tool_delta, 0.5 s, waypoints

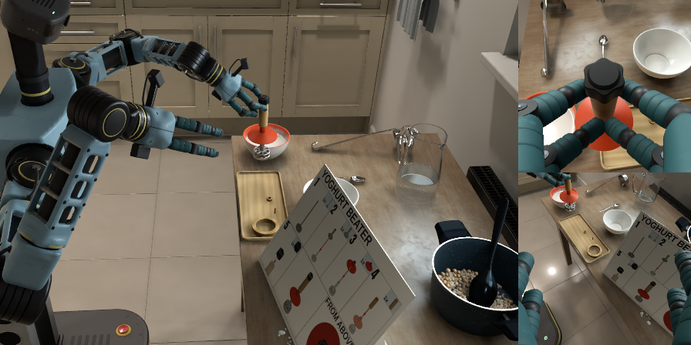R -116 563 907, 46 57 68, 86 -11 -49, 112, tips 19 -66 131, 19 66 131, -19 66 131, -19 -66 131. L 24 791 1427, 78 63 -1, -5 5 -100, 18, tips 19 16 131, 19 -18 131, -19 -7 128, -19 7 128. Base. Camera 1778, 2 58 82, 100 -3 0

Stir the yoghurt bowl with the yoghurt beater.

R500500500500500500500 L489636520493501512485t500491497i499513495m500502499r500498499 B500500500
